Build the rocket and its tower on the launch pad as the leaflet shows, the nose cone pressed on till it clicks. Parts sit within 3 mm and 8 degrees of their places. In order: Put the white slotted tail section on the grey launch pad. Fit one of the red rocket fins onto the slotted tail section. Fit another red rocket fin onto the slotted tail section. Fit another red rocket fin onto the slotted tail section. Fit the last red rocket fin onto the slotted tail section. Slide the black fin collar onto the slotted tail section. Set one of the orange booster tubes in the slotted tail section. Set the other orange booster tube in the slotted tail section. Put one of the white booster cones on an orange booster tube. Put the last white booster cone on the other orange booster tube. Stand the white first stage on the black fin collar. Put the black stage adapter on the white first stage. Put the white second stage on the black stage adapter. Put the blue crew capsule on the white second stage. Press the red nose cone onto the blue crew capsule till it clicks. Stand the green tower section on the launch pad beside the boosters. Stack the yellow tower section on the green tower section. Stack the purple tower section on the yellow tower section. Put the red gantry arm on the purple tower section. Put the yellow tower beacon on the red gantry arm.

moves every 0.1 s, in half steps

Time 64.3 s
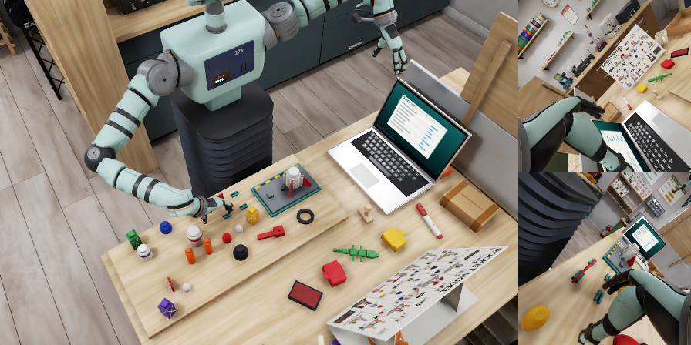C553 R458800432503600502585497552071t513498605i518581606m503580606e375749452 L589712511500600500443500582081t513510603i518411604m503410605e580694600

hold
R499496502 L499496502
R499484502e500490500 L499486504e503498497
R498468501e501476502 L497468503e506486495
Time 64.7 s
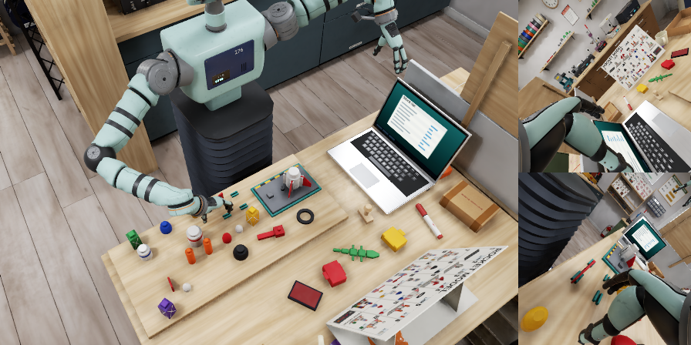C553 R458798432503600502585497552071t513498605i518581606m503580606e375748452 L590710511500600500443500582081t513510603i518411604m503410605e580694600

R498458501e503464505 L497458503e504474495
R499462502e505466506 L497460503e504472495
R499474502e503478503 L499474502e504482493
Re502492501 Le504496493
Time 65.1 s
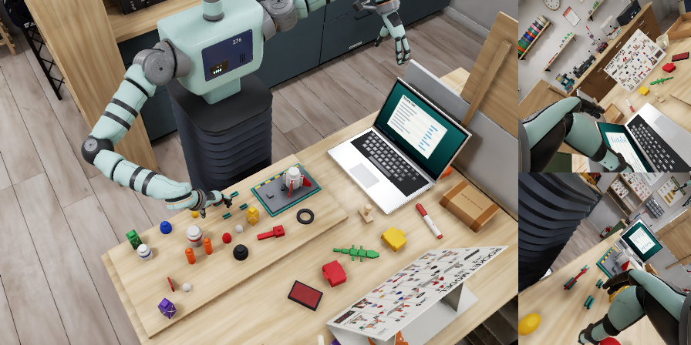C553 R458791432503600502585497552071t513498605i518581606m503580606e376741453 L589703512500600500443500582081t513510603i518411604m503410605e581688599

L501500498
R500498500
hold
hold
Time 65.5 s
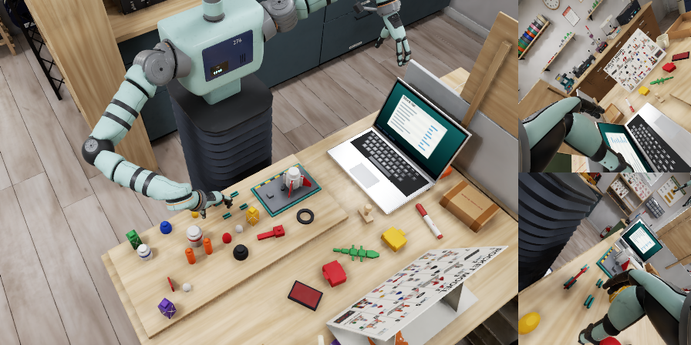C553 R458792432502600502585497552071t513498605i518581606m503580606e376741452 L590704511500600500443500582081t513510603i518411604m503410605e581689599

R497494510501506498500t500502500i500498500m500497500
R498494514501514498500t500507500i500492500m500492500
R499492518501528498500t500510500i500489500m500489500
R498494520501544498500t500510500i500489500m500488500
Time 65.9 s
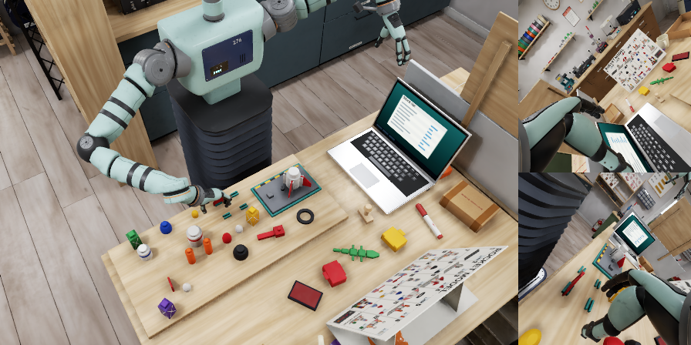C553 R458791436504600502595496532051t513507605i518570606m503570606e370739456 L590704511500600500443500582081t513510603i518411604m503410605e581689599

R497494522499556496500t500509500i500489500m500488500
R495492524499566496500t500509500i500496500m500494500
R496492526500570494500t500508500i500495500m500496500
R498494527500568494500t500506499i500493499m500496499e469508533
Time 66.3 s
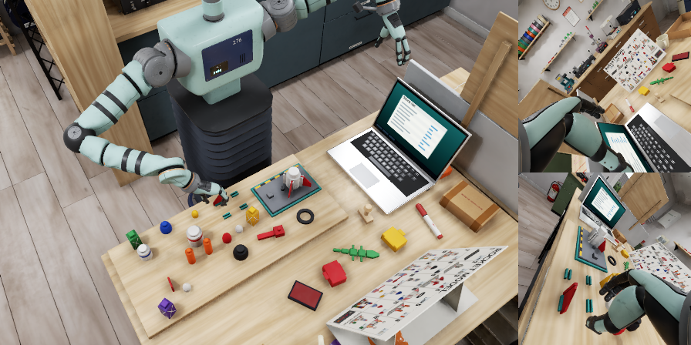C553 R457790441507600498598492481034t513516605i518562606m503562605e361737462 L589703511500600500443500582081t513510603i518411604m503410605e581689599

R500494527500568494500t500500499i500497500m500499500e480540538
R501494525497568495500t500501500e492564541
R499494523495570494500
R497496522495568496500t500501500
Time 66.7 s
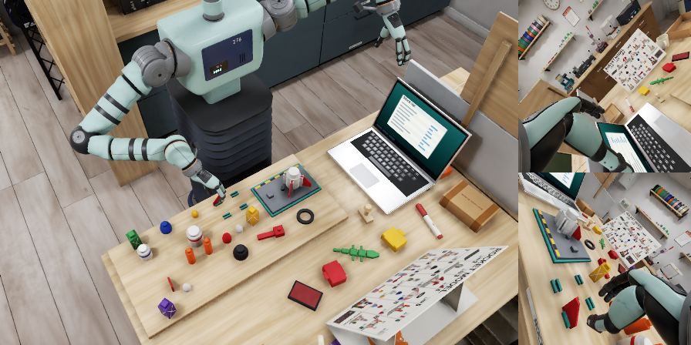C553 R457790445509599493579488440033t513517605i518562606m503562606e360748469 L590704511500600500443500582081t513510603i518411604m503410605e581689599

R498496520496560499500
R499498518496550499500
R497502516496534499500
R497504511498518501500
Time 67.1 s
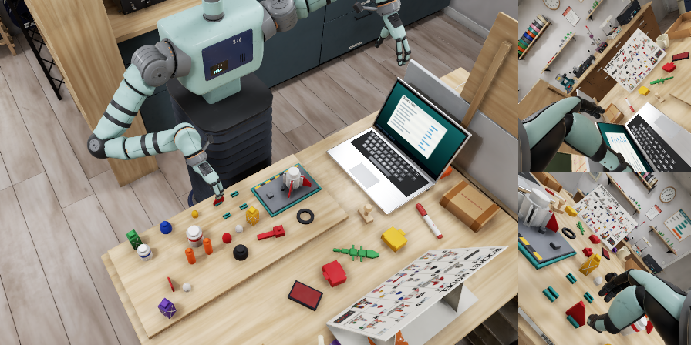C553 R457790449508599488556486418033t513517604i518562606m503562606e366763477 L590704511500600500443500582081t513510603i518411604m503410605e581689598

R498502506499508502500
hold
hold
hold
hold
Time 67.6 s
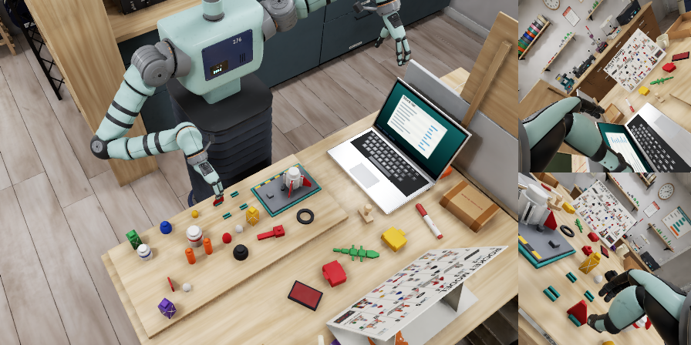C553 R457790449507599488554486417033t513517604i518562606m503562606e368765478 L590704511500600500443500582081t513510603i518411604m503410605e581689598

R494520498522500467500t500505500i500494500m500494500
R489540495542500435500
R487540496530500450500i500493499m500494499
R490538497510500480500t500504500i500493499m500494499
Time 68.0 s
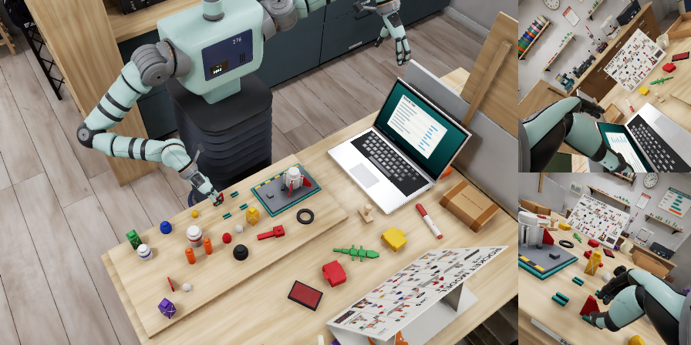C553 R457798449537592508550487414022t513522604i518555605m503556605e357759485 L589703511500600500443500582081t513510603i518411604m503410605e581689599

R496534499t500504500i500494500m500495500
R501524502t500504500m500495500
R501512502t500504500i500496500m500495500
Rt500504500i500494500m500495500
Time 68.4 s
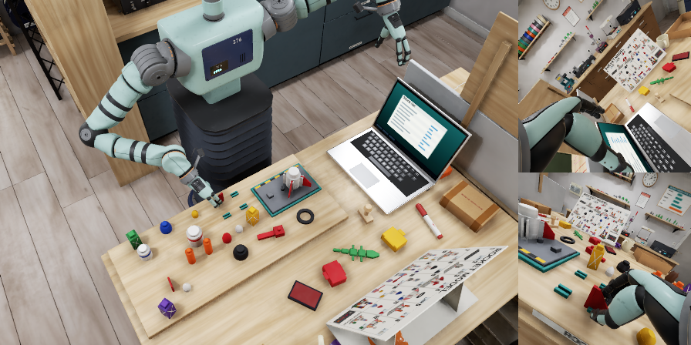C553 R457803449538592509550487414011t513526604i518549605m503549605e358761488 L590704511500600500443500582081t513510603i518411604m503410605e581689599

Rt500504500m500495500
Rt500504500i500494500m500497500
Rt500505500m500500499
Rt500505500i500498499
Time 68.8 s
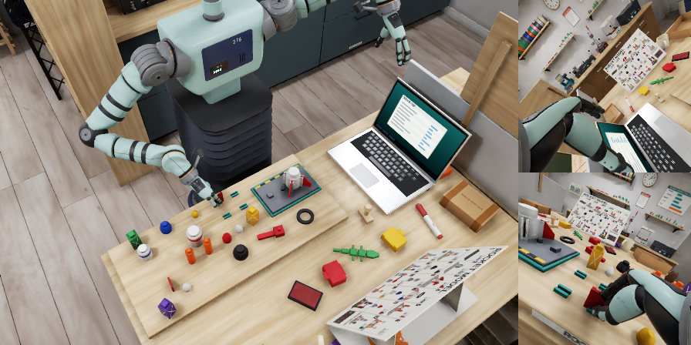C553 R457803448538592509550487414004t513531605i518545606m503548606e358762488 L590704511500600500443500582081t513510603i518411604m503410605e581689599

Rt500505500e495488488
Rt500504498i499494498m500497499e491462460
Rt502517492i498484494m501492497e491440439
Rt504528484i497476488m501488494e497434434
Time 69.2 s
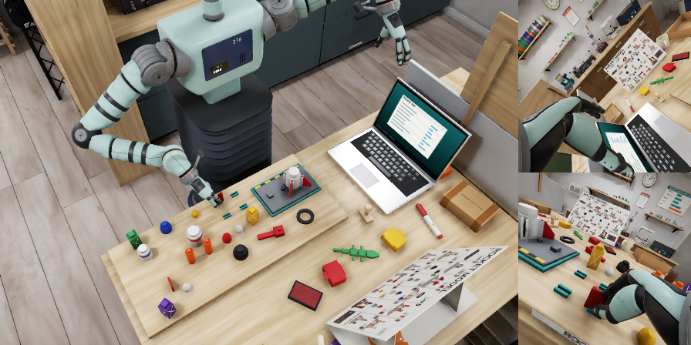C553 R457803448538592508550487414000t513534604i517544606m503548605e356754480 L590704511500600500443500582081t513510603i518411604m503410605e581689598

Rt505532481i497473485m501486493e503434436
Ri498473484e510436440
Re514440446
R498490506e512452460
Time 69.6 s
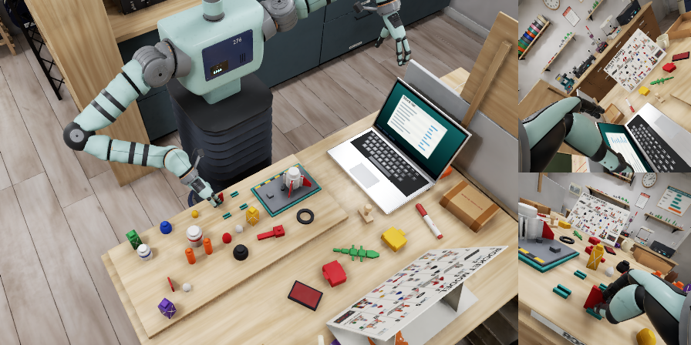C553 R457803448538592508550487414000t513534603i518544606m503547605e358741467 L590704511500600500443500582081t513510603i518411604m503410605e581689599

R500478506
R519466512500506500500
R549460523500514500500m501491495
R576456531500528500500
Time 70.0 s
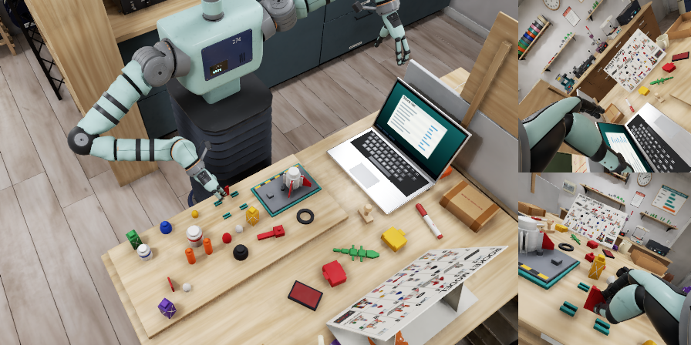C553 R464796452539592505542487410000t513534603i518543606m504545604e362742464 L589703511500600500443500582081t513510603i518411604m503410605e581689599

R592456536500542500500e611636498
R599458540500550500500e654656523
R602458543500552500500e688656563
R603458546498552499500e705632601
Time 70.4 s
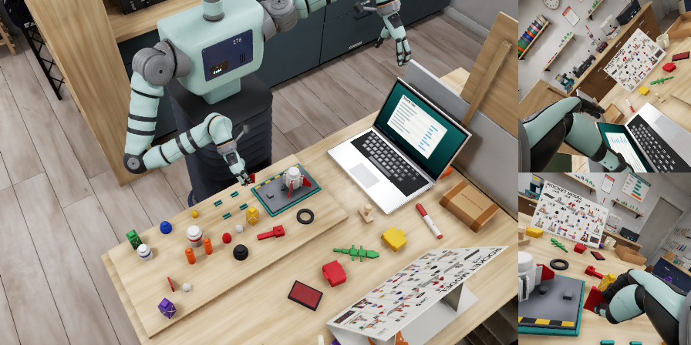C553 R486787460539592491507488401000t513534603i518543606m504545605e394774470 L590704511500600501443500582081t513510603i518411604m503410605e581689598

R603464546498552501500e707590625
R596472543499548502500e678544618
R584484540498538499500
R562498529498524499500
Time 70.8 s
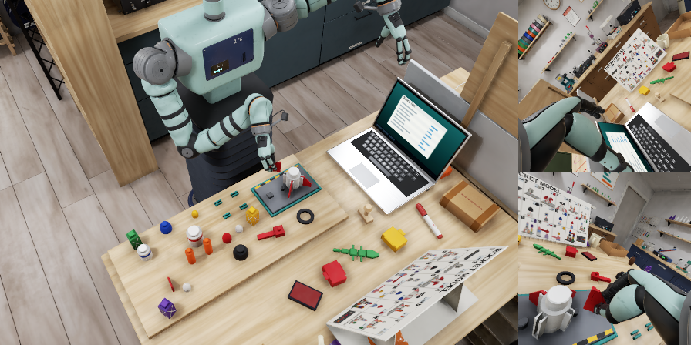C553 R506783468533592479476487404000t512534603i518543606m504546605e432786494 L590704512500600500443500582081t513510603i518411604m503410605e581689599

R533510516e538492513
R511512505501504498500e511496493
R500506500501502498500
hold
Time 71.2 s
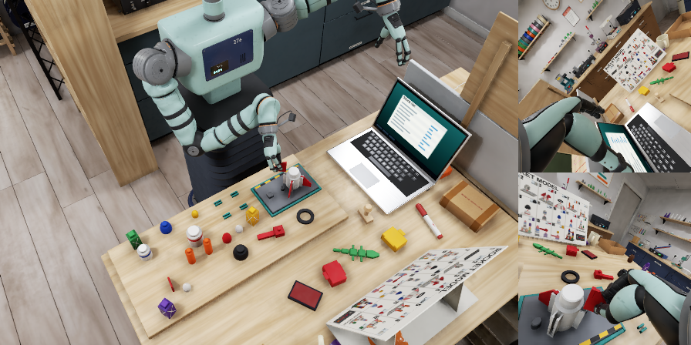C553 R509785469533592478473487405000t512534603i518543606m504546605e437785496 L590704511500600500443500582081t513510603i518411604m503410605e581689598

hold
hold
R499498502501504498500
R498498499503512497500e514498510
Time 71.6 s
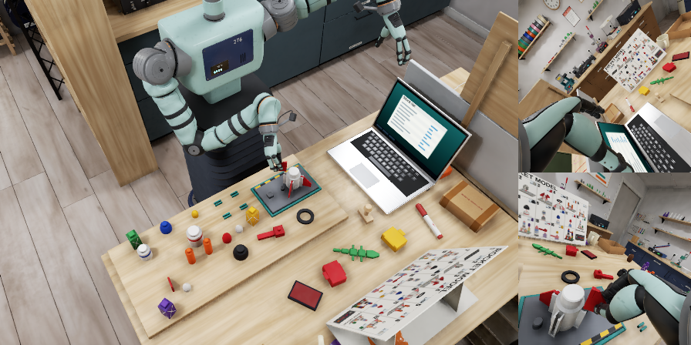C553 R510785470533592478470488405000t512534603i518543606m504546605e437785496 L590704511500600500443500582081t513510603i518411604m503410605e581689599

R498500499505518497500e517496512
R498500499503520497500
R498500501501516496500e514496510
R497502503
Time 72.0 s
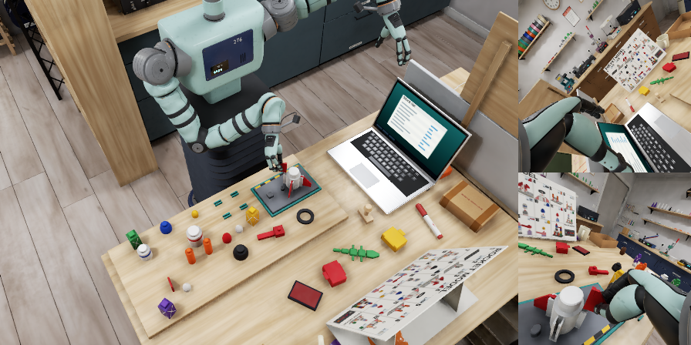C553 R510786470532592476458491410000t512534603i518543606m504546605e440784499 L590704511500600500443500582081t513510603i518411604m503410605e581689598

R498504501
R498504501t507531481i497474485m500489494e499498489
R498502499
R499500498
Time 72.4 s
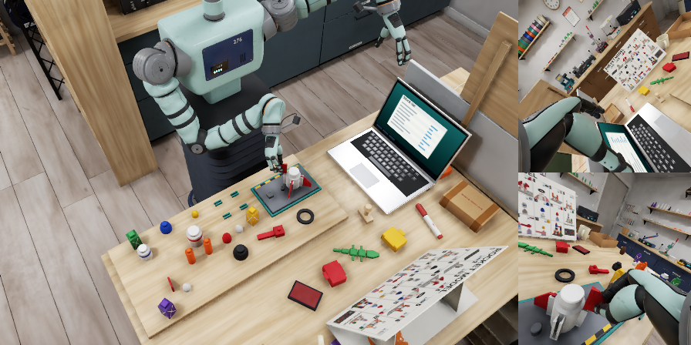C553 R510787469532592476458491410000t513534603i518543606m506546605e440784497 L590704511500600500443500582081t513510603i518411604m503410605e581689598

R499498498
R497498497
hold
R498498501
